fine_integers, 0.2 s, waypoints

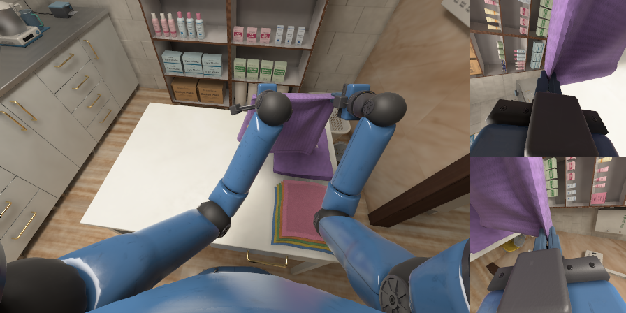R 626 -335 1205, 85 0 -53, 53 0 85, 8. L 627 -91 1205, 85 0 -53, -53 0 -85, 6. Base. Head 0 55. Camera 102 -3 1621, 57 0 -82, 0 -100 0
62630,-33460,120469,16052,16032,8926,777,62729,-9060,120513,-16074,16090,-8897,624,0,0,0,-24,9595

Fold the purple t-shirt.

62657,-33272,120520,16066,16002,8919,410,62753,-8853,120522,-16066,16096,-8915,473,-914,-1504,-853,-29,9595
